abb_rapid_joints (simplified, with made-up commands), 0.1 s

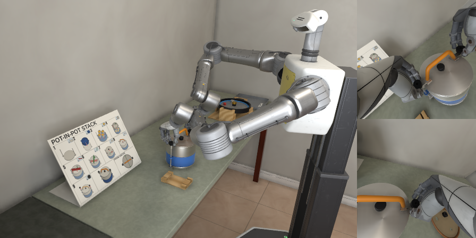R joints 86 45 -101 113 -125 90 -28, 537 -171 148, 12 7 -99, 56 -83 1, 25, tips 15 29 134, 26 72 135, 7 70 134, -11 44 66. L joints 61 40 -77 108 43 -52 56, 616 -10 148, -9 -10 -99, -79 61 1, 24, tips 15 -30 134, 25 -69 135, 7 -72 135, -11 -43 66. Torso joints 790. Base. Camera 439 1290 822, 10 -92 -39, -99 -13 4
T_ROB_R: MoveAbsJ [85.9,44.5,-100.9,113.4,-125.1,90.4,-28.0], v10, fine, tool0;
T_ROB_R: g_MoveTo 25.2;
T_ROB_R: Set_thumb [15.1,29.3,133.9];
T_ROB_R: Set_index [26.0,71.9,135.4];
T_ROB_R: Set_middle [7.0,69.6,133.8];
T_ROB_R: Set_ring [-10.9,43.8,66.1];
T_ROB_L: MoveAbsJ [61.4,39.9,-77.2,108.4,43.4,-51.9,55.9], v10, fine, tool0;
T_ROB_L: g_MoveTo 24.1;
T_ROB_L: Set_thumb [15.3,-30.4,133.8];
T_ROB_L: Set_index [25.5,-69.3,134.8];
T_ROB_L: Set_middle [6.8,-72.1,134.8];
T_ROB_L: Set_ring [-10.8,-43.5,65.8];
Set_torso [790.2];
Set_base [0.0,0.0,0.0];

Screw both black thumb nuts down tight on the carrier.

T_ROB_R: MoveAbsJ [88.2,51.3,-105.7,120.9,-137.4,75.5,-45.5], v300, fine, tool0;
T_ROB_R: g_MoveTo 28.8;
T_ROB_R: Set_thumb [15.3,27.6,133.9];
T_ROB_R: Set_index [26.0,73.4,135.4];
T_ROB_R: Set_middle [7.0,71.6,133.9];
T_ROB_R: Set_ring [-10.9,43.8,66.4];
T_ROB_L: MoveAbsJ [55.9,34.0,-73.3,110.6,27.1,-72.8,82.5], v300, fine, tool0;
T_ROB_L: g_MoveTo 26.6;
T_ROB_L: Set_thumb [15.4,-28.9,133.9];
T_ROB_L: Set_index [25.2,-70.8,135.0];
T_ROB_L: Set_middle [6.7,-72.4,134.7];
T_ROB_L: Set_ring [-10.8,-43.5,65.9];
Set_base [-0.2,0.0,0.0];
